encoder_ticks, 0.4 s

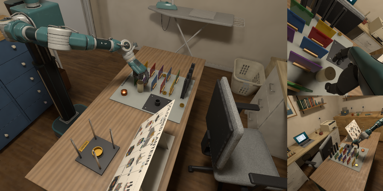R joints 96 1 -117 67 68 -56 80, 668 115 109, -1 0 -100, 100 0 -1, 59, tips 15 10 124, 24 83 126, 6 83 126, -10 40 66, -21 39 59. Torso joints 740. Base. Camera 1062 -607 769, -33 64 -70, 88 47 2
3143,2056,720,2806,2821,1411,2961,59,15,10,124,24,83,126,6,83,126,-10,40,66,-21,39,59,740,0,0,2048

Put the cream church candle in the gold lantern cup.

3120,2046,696,2790,2802,1434,2979,43,15,17,124,24,75,126,6,74,126,-10,40,66,-22,39,59,741,0,0,2048
